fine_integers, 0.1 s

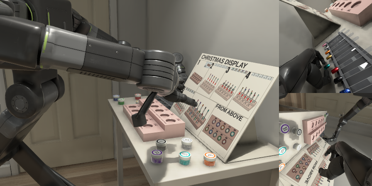R 532 -216 178, 71 50 -50, -58 82 0, 27, tips 15 18 124, 15 76 125, 6 43 74, -10 40 66, -22 39 60. L 558 364 9, 5 -5 -100, -41 91 -7, 9, tips 17 -30 107, 18 -64 108, 6 -44 74, -10 -40 65, -21 -39 59. Base. Camera 488 -840 367, -13 96 -26, 99 13 0
53231,-21566,17821,-6375,20121,3738,2730,1470,1765,12399,1510,7649,12535,612,4341,7376,-1008,4033,6626,-2164,3916,5969,55783,36406,882,-6592,30272,-937,931,1715,-2981,10651,1751,-6439,10795,646,-4385,7381,-984,-4050,6530,-2120,-3920,5921,0,0,0

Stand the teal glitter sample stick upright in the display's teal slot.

53242,-21565,17808,-6371,20120,3748,2722,1461,1749,12398,1507,7663,12536,687,4351,7403,-1015,3994,6560,-2139,3915,5970,55751,36393,659,-6596,30261,-929,973,1717,-2989,10650,1733,-6395,10786,644,-4329,7412,-989,-4032,6530,-2083,-3910,5923,7,1,-1
